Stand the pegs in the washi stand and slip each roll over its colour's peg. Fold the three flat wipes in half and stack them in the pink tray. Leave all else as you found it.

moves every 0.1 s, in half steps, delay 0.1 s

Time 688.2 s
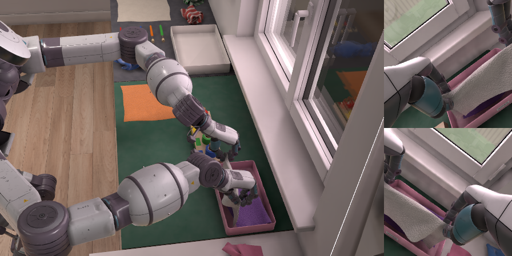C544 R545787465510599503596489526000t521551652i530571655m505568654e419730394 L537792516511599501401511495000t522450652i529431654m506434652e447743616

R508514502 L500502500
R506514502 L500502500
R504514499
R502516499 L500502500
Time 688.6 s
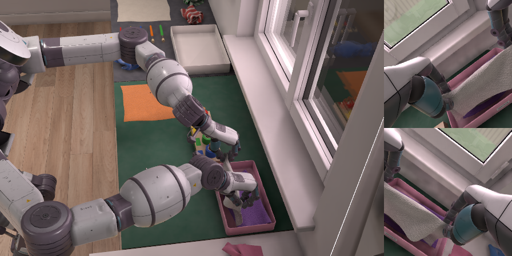C544 R546790466510599503596489526000t521551652i530571655m505568654e420731395 L537792516511599501401511495000t522450652i529431654m506434652e447743616

R500516500 L500502500
R498514499
R498514499 L502502501
R496514501e500496500 L502502501
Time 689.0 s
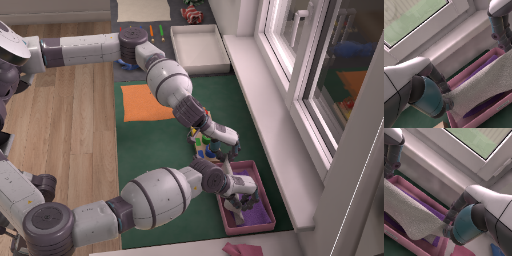C544 R546794466510599503596489526000t521551652i530571655m505568654e420733395 L537793516511599501401511495000t522450652i529431654m506434652e448743616

R496516501e500498500
R496514499 L500502500
R496514499
hold
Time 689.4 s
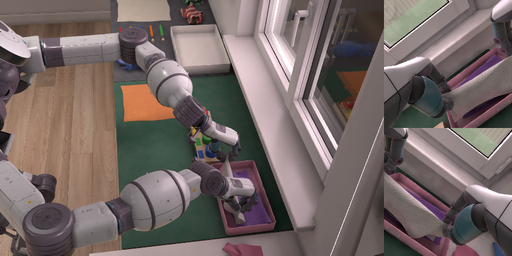C544 R546797466510599503596489526000t521551652i530571655m505568654e420733394 L537793516511599501401511495000t522450652i529431654m506434652e447743616

R500504500
hold
hold
hold
R506502500 L504506501
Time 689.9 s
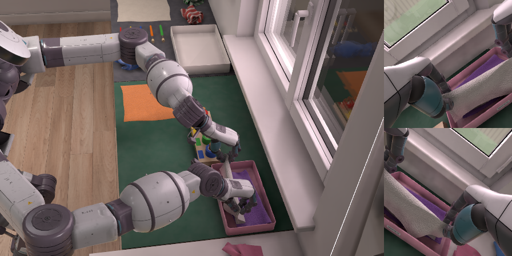C544 R545797466510599503596489526000t521551652i530571655m505568654e420733394 L537793516511599501401511495000t522450652i529431654m506434652e447743616

R514502502 L510512501
R518504503 L512516502
R518506503 L514516502e501502496
R518506503 L514516502
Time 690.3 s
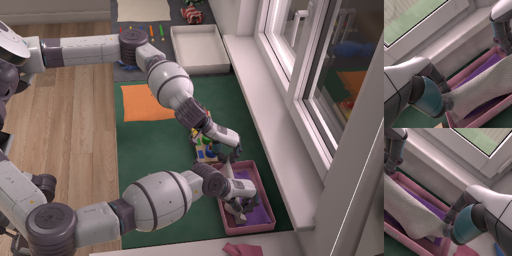C544 R548798466510599503596489526000t521551652i530571655m505568654e422734396 L539796516511599501401511495000t522450652i529431654m506434652e448745615

R518506503 L514514502499500498500
R518506503499500498500 L514514502
R516508503499500496500 L513514504501500498500
R514510502 L514514502501500498500
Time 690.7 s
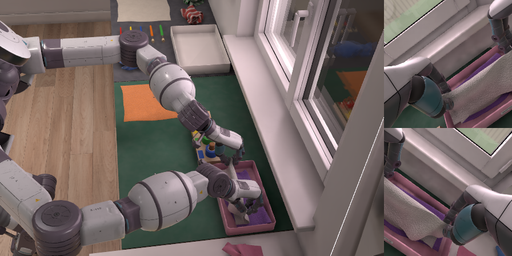C544 R552800467511599503596489526000t521551652i530571655m505568654e425735399 L542799517512599501401512495000t522450652i529431654m506434652e448746614

R514512502501500498500 L514514502
R514514502e508504509 L514514502501500498500
R514514502501500498500e508502509 L514514502501500496500
R512512502501500496500e506504506 L514514502
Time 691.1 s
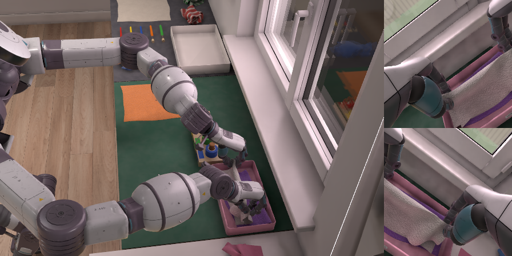C544 R555802467512599503596487526000t521551652i530571655m505569654e427736401 L545802517513599502401513496000t522450652i529431654m506434652e448748613

R508512500e503506503 L511512504
R504508499
R502504501 L502502501
hold
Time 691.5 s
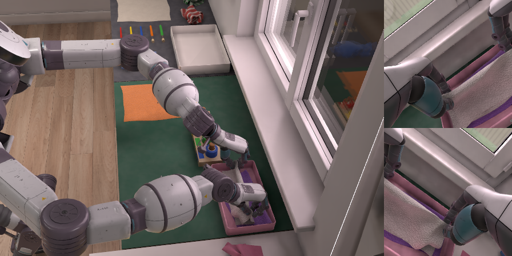C544 R557804467514599504596486526000t521551652i530571655m505569654e427737401 L547804517514599502401514496000t522450652i529431654m506434652e448749613

hold
R498494499499500504500 L498498499
R496486499498500506500 L496494499
R496480501498500508500 L494492498499500502500
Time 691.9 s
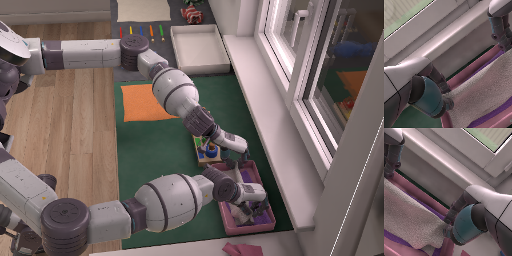C544 R556803467512599503596488526000t521551652i530571655m505569654e427736402 L547803517514599502401514496000t522450652i529431654m506434652e448749613

R494478500497500510500 L492490500
R494478498497500510500 L490490499499500502500
R492480498496500511500 L490490499499500504500
R492482498496500513500 L490490497
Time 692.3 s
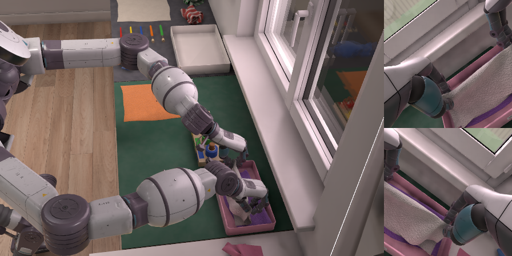C544 R555799467504600501596496526000t521551652i530571655m505568654e429734403 L545801517512599501401512495000t522450652i529431654m506434652e448748613

R492484500498500514500 L492490498
R488486498497500518500e510484516 L492492498501500502500
R486488498494500519500e511482518 L492492500501500504500
R484490499495500517500e513482519 L492490500e499488502
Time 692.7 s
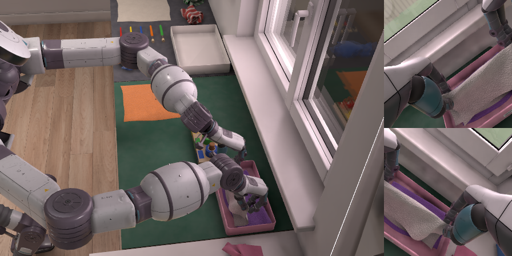C544 R552796467493600498596508526000t521551652i530570655m505568654e431730406 L543799516510599501401510495000t522450652i529431654m506434652e448747613

R484496497495500517500 L492492500499500504500e499488502
R484494497495500515500 L492488498
R480502498496500513500 L490494499501500502500
R480504496496500511500 L492490500501500502500
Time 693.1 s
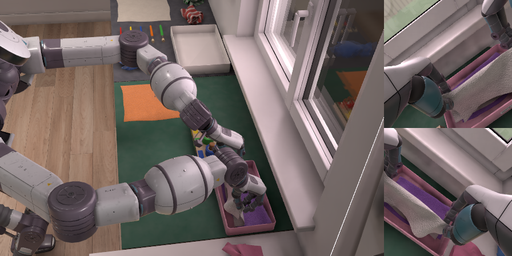C544 R547795466482598495595519526000t521551652i530570655m505568654e432729409 L541797517509600501400509495000t522450652i529431654m506434652e448745614

R480504496496500511500 L490490497499500504500
R484504497496500511500 L492492498499500504500
R488502498497500510500 L494494498
R492502500
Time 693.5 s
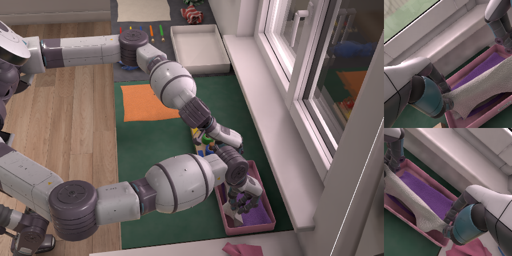C544 R543796465474596493593527525000t521551652i530570655m505568654e433728410 L539796516506600501400507495000t522450652i529431654m506434652e448744614

L498498499
hold
hold
hold
R496504499
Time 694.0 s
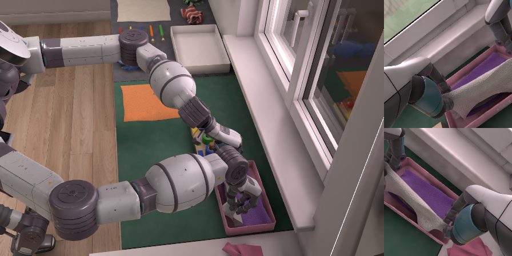C544 R543796465474596493593527525000t521551652i530570655m505568654e433728410 L539796516506600501400506495000t522450652i529431654m506434652e448744614

R492508498
R490510497 L498502499
R490510499
R492512500
